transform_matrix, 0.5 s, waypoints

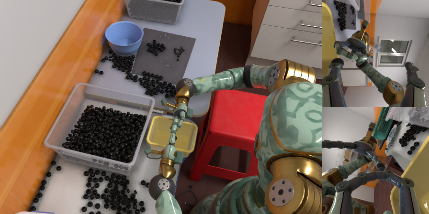R 337 -53 844, 0 100 1, 42 1 -91, 0, tips 0 -2 85, 0 3 86. L 337 -30 886, 1 -100 8, 0 8 100, 83, tips 0 50 96, 0 -52 95. Camera 290 451 1604, 11 -60 -79, -97 -22 3
right matrix: 0.905 0.424 0.001 0.337 -0.004 0.006 1.000 -0.053 0.424 -0.905 0.007 0.844; gripper: 0.000; thumb: 0.000 -0.002 0.085; index: 0.000 0.003 0.086
left matrix: 1.000 0.002 0.005 0.337 0.005 0.080 -0.997 -0.030 -0.002 0.997 0.080 0.886; gripper: 0.083; thumb: 0.000 0.050 0.096; index: 0.000 -0.052 0.095

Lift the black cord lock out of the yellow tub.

right matrix: 0.905 0.425 0.001 0.337 -0.004 0.006 1.000 -0.052 0.425 -0.905 0.007 0.844; thumb: 0.000 -0.001 0.082; index: 0.000 -0.001 0.082
left matrix: 1.000 0.002 0.005 0.337 0.005 0.080 -0.997 -0.031 -0.003 0.997 0.080 0.886; thumb: 0.000 0.049 0.096; index: 0.000 -0.048 0.097
